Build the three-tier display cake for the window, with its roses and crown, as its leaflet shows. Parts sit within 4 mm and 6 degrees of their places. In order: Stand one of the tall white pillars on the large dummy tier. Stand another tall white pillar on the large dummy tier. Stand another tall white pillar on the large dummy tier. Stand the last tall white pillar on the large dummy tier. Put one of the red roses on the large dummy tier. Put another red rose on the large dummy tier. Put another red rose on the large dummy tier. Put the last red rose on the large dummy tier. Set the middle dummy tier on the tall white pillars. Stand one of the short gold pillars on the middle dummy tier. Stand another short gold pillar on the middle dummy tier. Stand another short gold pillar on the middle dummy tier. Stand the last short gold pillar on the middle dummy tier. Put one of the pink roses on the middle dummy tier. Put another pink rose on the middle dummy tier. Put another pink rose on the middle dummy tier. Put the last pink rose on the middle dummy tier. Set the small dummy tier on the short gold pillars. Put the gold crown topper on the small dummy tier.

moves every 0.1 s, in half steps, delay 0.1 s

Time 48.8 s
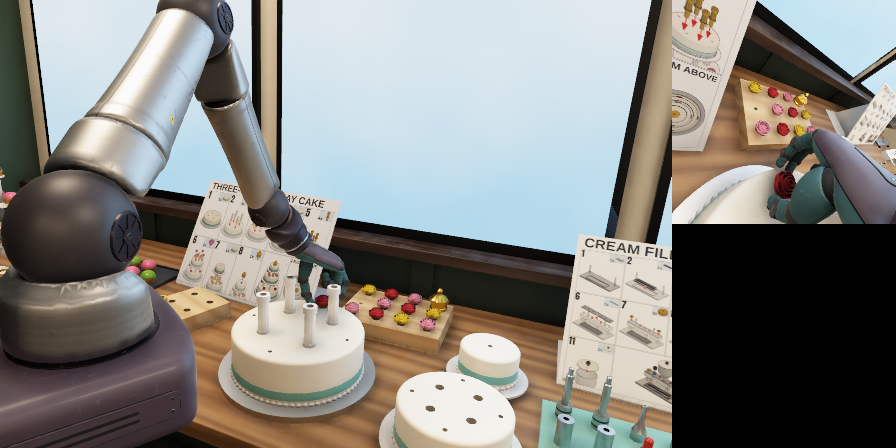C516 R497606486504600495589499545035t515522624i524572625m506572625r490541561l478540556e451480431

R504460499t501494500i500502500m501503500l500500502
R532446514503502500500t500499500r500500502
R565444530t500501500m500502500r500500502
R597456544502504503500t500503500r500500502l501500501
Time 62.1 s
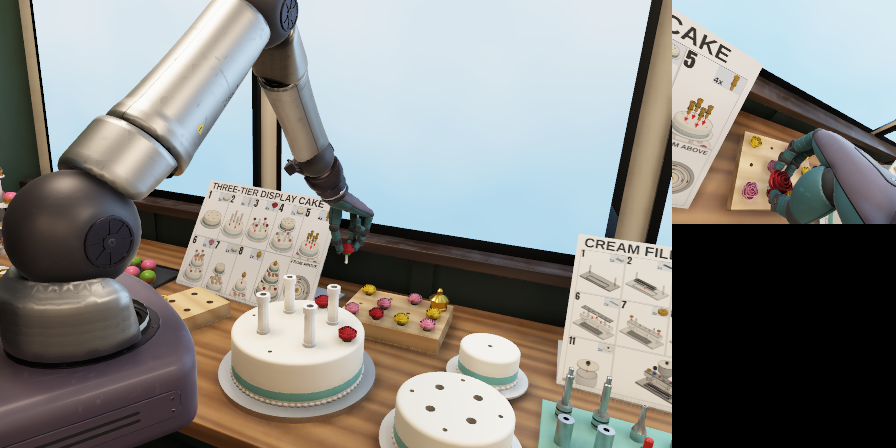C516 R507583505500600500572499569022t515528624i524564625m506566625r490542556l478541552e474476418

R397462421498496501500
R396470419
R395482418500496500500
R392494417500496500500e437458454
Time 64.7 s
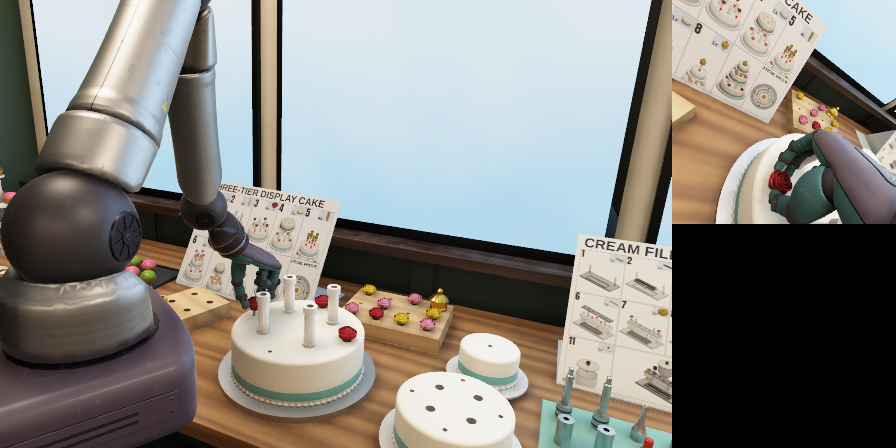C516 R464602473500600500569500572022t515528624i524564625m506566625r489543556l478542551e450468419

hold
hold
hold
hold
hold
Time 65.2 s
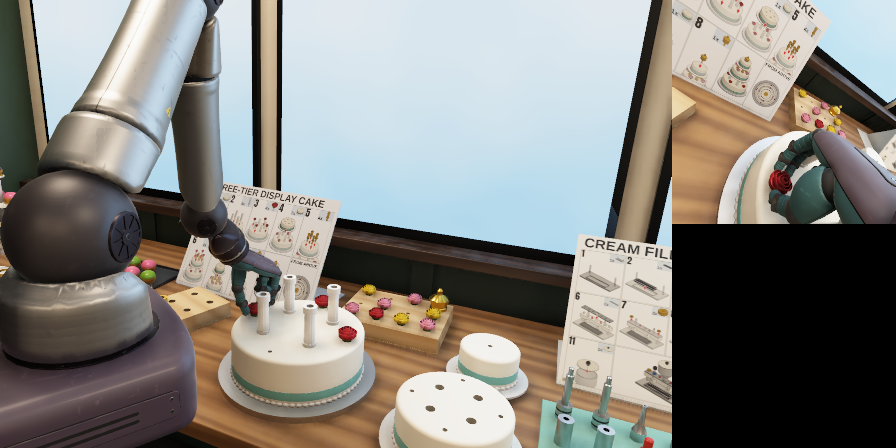C516 R464605473500600500569500572022t515528624i524564625m506566625r489543556l478542551e451470421

R500500497
Rt499509498i499495498m501496499
hold
hold
Rt500505499i499498499m500498499
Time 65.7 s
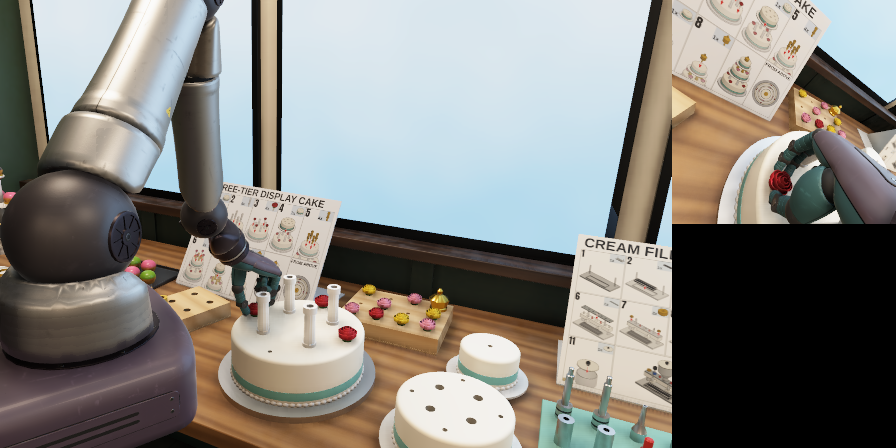C516 R464605473500600500569500572022t514528624i524564625m507566625r489543556l478542551e451470421

Rt501500500i500500501m499500500
Rt501498500i500502501m499502500
Rt500496500i500504500m500504500
Ri500504500m500504500
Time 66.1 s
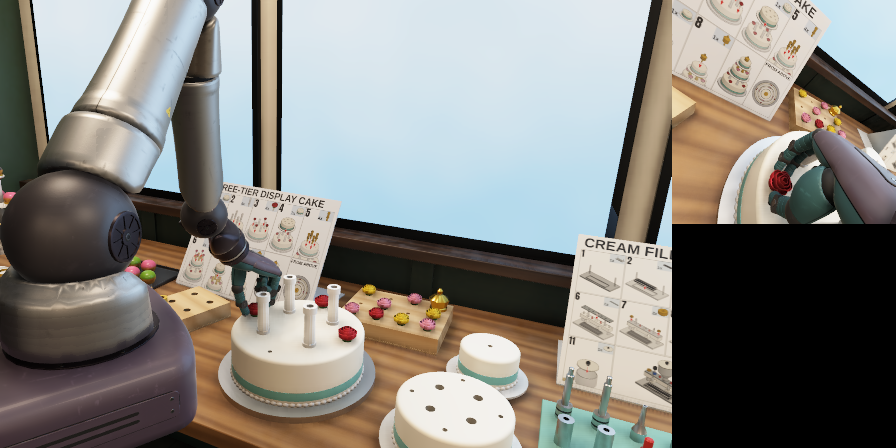C516 R464605473500600500569500572025t515526624i524565626m506567625r489543556l478542551e451470421

hold
Ri500504500m500502500r500500503l501498504
Rt500499500r500499503l500499503
R500490497r500498507l501498505
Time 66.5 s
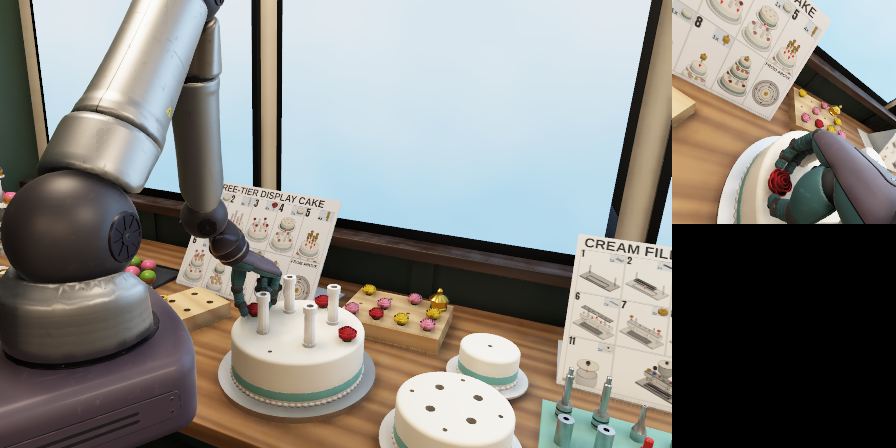C516 R464605473500600500569500572032t515523624i524570626m506571625r489542556l478541552e451470421

R500474497r500499503l500500503
R507456510500502500500t500496500i500503500m500503500r500500502l500500503
R517440534500506500500r500500502l500500502
R534442564500512500500t500497501i500502500
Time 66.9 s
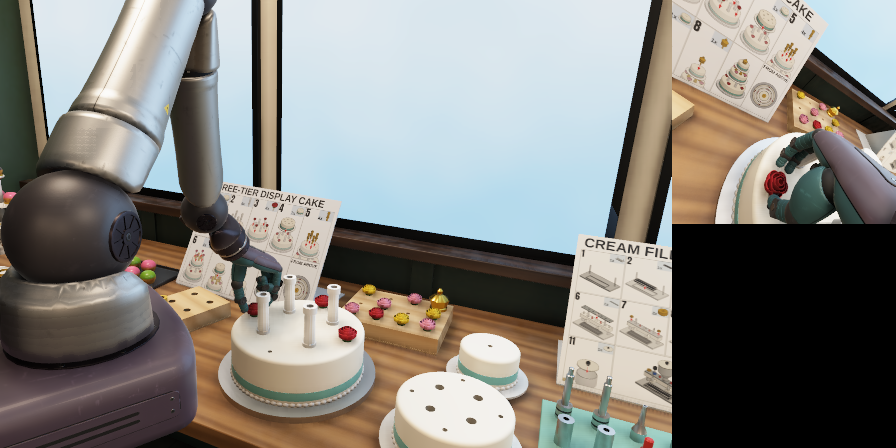C516 R465602473500600500569500572035t515522624i524573625m506572625r490541562l478540557e450468419

R551456589500518500500r500500502l501500501
R568476599500522500500r500500502l501500501
R584494600500524500500
R596504589500526500500r500500502
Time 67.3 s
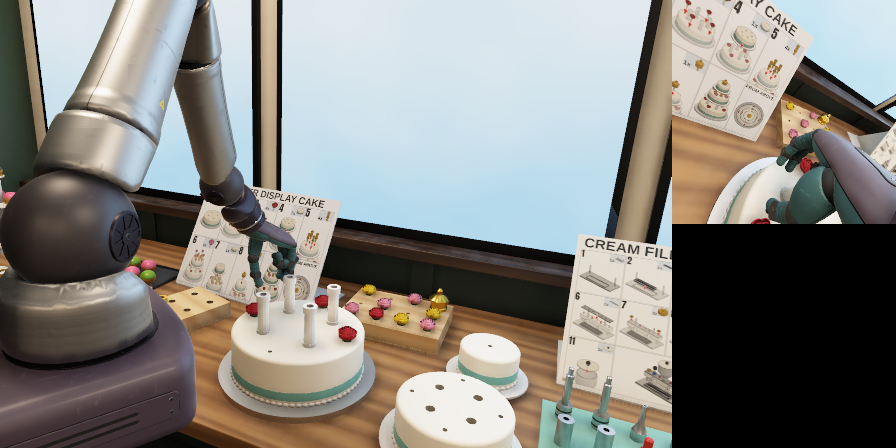C516 R472594486500600500576500565040t515519625i524574625m506574625r490541564l478540558e450468419

R605514578502528499500l500499501
R613520562502528499500
R620528547502528499500
R625532531502526499500l501500500e566566531
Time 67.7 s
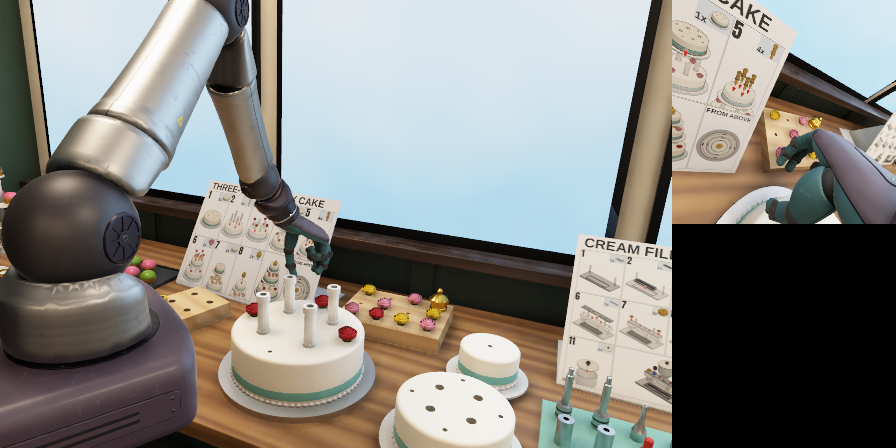C516 R490596501500600500585500552040t515519625i524574625m506574625r490541566l478539559e459477426

R626536515502526499500
R626542501502524499500
R623548491500524500500
R607550485500520500500
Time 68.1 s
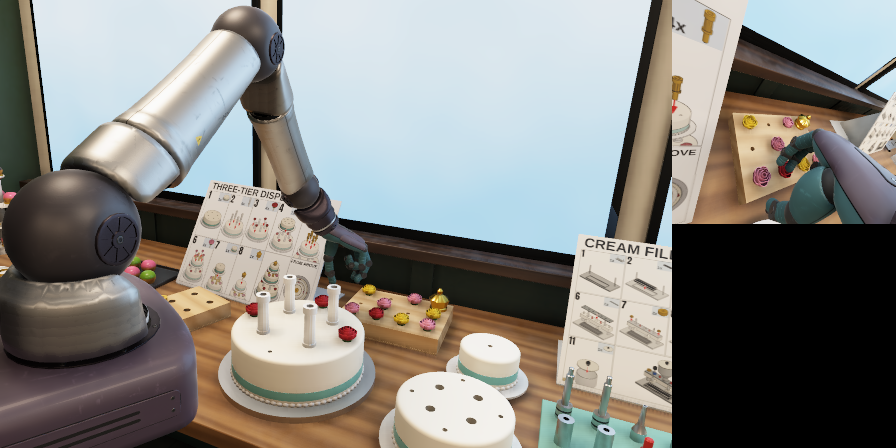C516 R512603505500600500592500539040t515519625i524574625m506574625r490541566l479539560e470488431

R579550483502514499500
R548538488502508499500
R521522492
hold
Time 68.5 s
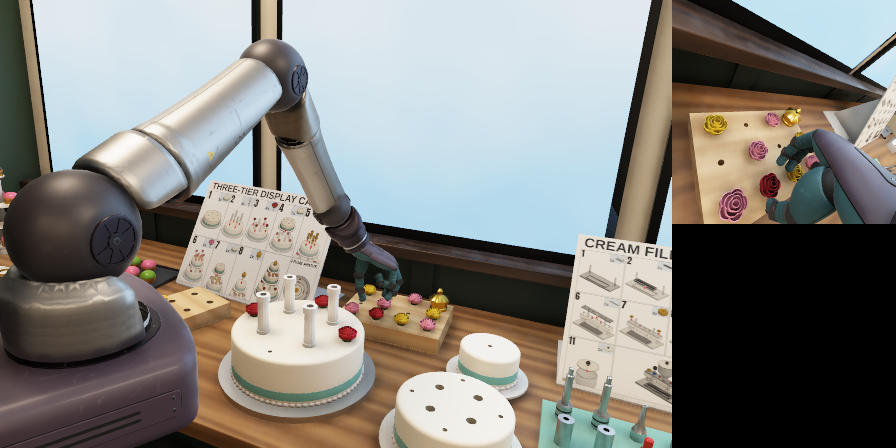C516 R527611503500600500595500530040t515519625i524574625m506574625r490541566l479539560e477498433

hold
hold
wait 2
R498516497
R498532497
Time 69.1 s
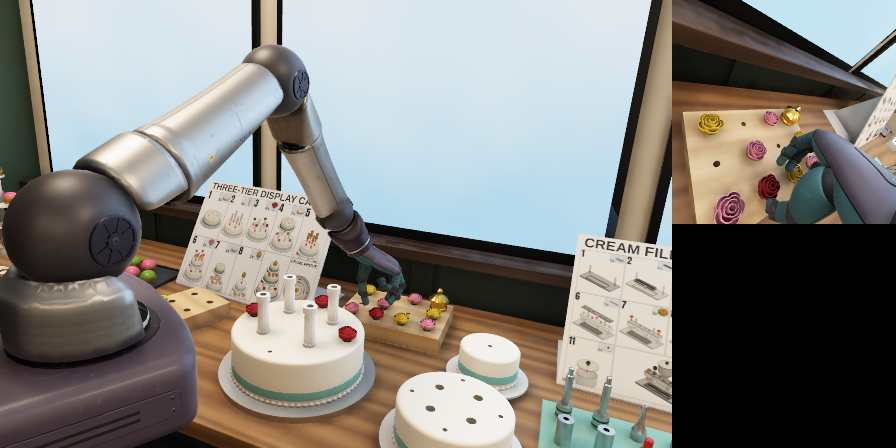C516 R528612503500600500596500529040t515519625i524574625m506574625r490541566l479539560e478499433

R498540497
R498534497t500506500i500494500m500494500
R499522496i500490500m500490500
R500510497t500506500i500495500m500495500
